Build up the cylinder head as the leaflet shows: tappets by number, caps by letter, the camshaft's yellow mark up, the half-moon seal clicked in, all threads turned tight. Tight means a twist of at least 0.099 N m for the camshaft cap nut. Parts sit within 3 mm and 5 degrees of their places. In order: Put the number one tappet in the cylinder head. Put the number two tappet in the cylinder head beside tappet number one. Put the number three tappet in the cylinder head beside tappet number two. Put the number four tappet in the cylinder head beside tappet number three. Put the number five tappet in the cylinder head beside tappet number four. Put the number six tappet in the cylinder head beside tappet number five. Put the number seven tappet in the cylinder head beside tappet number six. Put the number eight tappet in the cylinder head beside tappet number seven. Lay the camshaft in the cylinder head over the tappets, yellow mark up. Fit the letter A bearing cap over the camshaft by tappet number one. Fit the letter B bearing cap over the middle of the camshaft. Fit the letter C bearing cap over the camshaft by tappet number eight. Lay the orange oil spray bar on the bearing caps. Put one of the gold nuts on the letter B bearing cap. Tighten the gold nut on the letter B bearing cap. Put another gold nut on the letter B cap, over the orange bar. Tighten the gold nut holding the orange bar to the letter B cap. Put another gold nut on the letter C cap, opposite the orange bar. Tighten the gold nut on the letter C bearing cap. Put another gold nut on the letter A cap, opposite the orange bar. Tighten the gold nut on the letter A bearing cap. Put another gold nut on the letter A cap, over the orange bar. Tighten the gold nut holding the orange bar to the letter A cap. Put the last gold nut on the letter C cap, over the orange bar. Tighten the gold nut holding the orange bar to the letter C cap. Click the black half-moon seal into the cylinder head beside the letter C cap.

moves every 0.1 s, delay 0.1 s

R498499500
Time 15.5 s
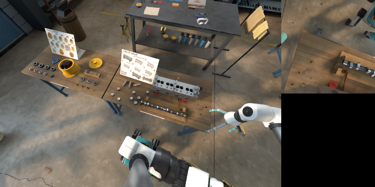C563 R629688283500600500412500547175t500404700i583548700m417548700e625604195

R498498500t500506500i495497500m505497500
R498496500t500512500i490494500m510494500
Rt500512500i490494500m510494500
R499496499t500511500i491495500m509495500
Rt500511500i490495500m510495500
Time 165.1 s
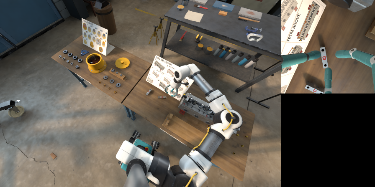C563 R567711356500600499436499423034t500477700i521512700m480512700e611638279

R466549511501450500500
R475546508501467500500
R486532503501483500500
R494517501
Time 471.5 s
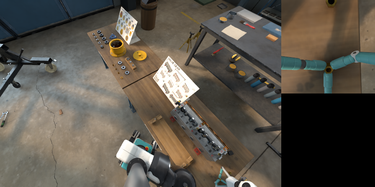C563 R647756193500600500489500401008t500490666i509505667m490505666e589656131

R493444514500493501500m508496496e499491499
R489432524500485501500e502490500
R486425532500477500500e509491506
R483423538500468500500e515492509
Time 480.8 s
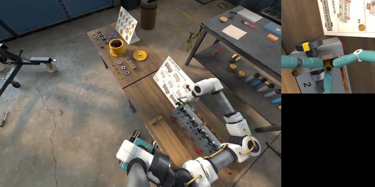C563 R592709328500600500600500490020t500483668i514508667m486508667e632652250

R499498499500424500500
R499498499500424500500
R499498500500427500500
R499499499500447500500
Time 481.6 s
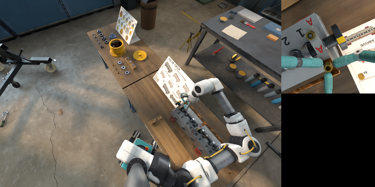C563 R592708328499600500544500590020t500483668i514508667m486508667e632652250

R498499499
R498500499500503499500t500505500i496498501m504497500
R498501499500509499500
R498502500500523500500t500505500i496498500m504497500
R499501500500544500500t500505500i495498500m501500500
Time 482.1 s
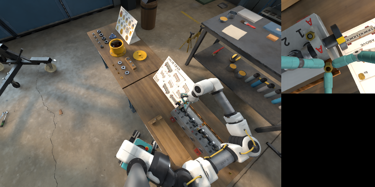C563 R592709328500600500546500589013t500487668i512506668m489506667e632652250

R499500500500561500500t500501500i495498500
R499499499500572500500t500502499i498499499m502499499e501499497
R499500499500575500500t500504496i495497496m506496497
R499500499500576500500t500508495i492496494m509494495
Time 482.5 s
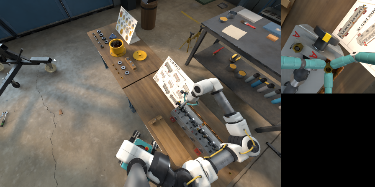C563 R592709328500600500587500549010t500489668i509505669m489507668e632653251

R498499499500576500500t500508495i490495494m509494495
R498499500500576500500i490495494
R498499499500576500500
R498499499501577500500e501499498
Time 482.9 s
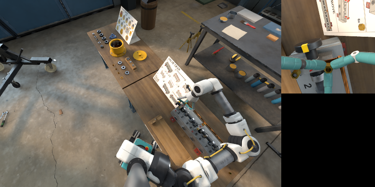C563 R592710328500600500594500467009t500490667i509506667m490506667e632653251

R498499499500577500500m509495495
R498499499500577500500
R498499499500576500500
R498499499500576500500
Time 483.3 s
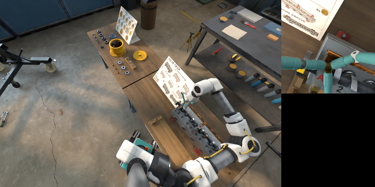C563 R592709328500600500537500407009t500490667i509506667m490505667e632652250

R498499499500576500500
R498499499500576500500
R498499499500576500500e501497497
R498499499500576499500
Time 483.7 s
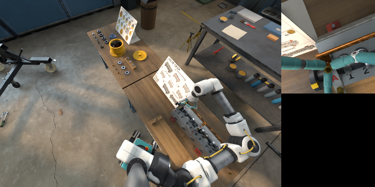C563 R592709328499600500454500411008t500490667i509506667m490505667e632653250

R498499499500576499500
R497499500500577500500
R498499500500577500500
R498499500500577500500
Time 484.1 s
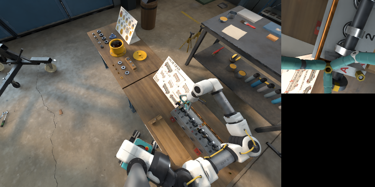C563 R593710328500600500406500466008t500490667i509505667m490505667e632652250

R498499500500576500500
R498499500500576500500
R498499500500563500500
R498499500500541500500i491494494m510496496
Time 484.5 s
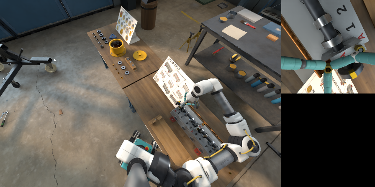C563 R592710328500600500413500549008t500490667i509505667m490505667e632653250

hold
hold
hold
hold
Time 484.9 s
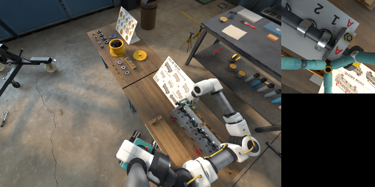C563 R592710328500600501444499583008t500490667i509505667m490505667e632653251

R498497500500495500500t500505497i493495495m507497496
R498496500500486500500t500502499i497498499m503499499
R498496500500466499500t500499500i501500500m500501500
R498496500500447499500t500499500i501501500m499501500e501497498
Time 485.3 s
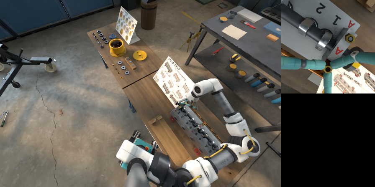C563 R592710328499600501438499578009t500489667i509505667m490505667e632653250

R498497500500432499500t500498500i502501500m498501500e501497498
R498498499500426499500i502501500m498501500
R499498499500424499500t500497499i503502500m497502500
R499499499500424499500t500497499
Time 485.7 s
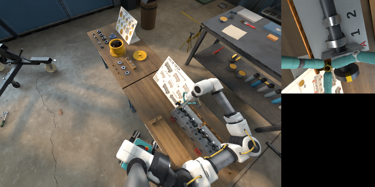C563 R592709328500600501404499527014t500486668i511506668m488506668e632652250

R499499500500424499500
R499499500500424499500t500499500i501501500
R498499500500424500500
R498499499500424500500t500500501
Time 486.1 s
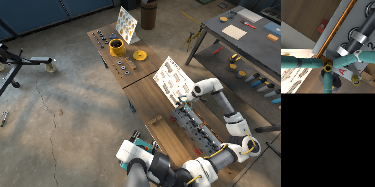C563 R592709328500600501423500437020t500483667i514508668m486508668e632652250

R498499499500424500500e501499498
R499499499500423499500
R499499499500423499500
R499498500500423499500
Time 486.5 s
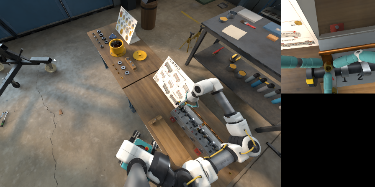C563 R592709328499600500486500401020t500483668i514508668m486508668e632652250

R499498500500424500500
R499499500500424500500
R498499499500424500500
R498499499500424500500
